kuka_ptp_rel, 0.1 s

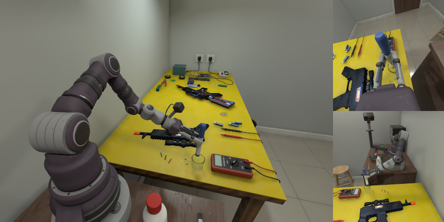R joints -54 63 -19 107 45 3 80, 337 15 899, 68 -57 -47, -64 -77 1, 16. Camera 47 -263 1231, 45 74 -50, 86 -52 0

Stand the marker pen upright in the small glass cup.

GRIP(0.4)
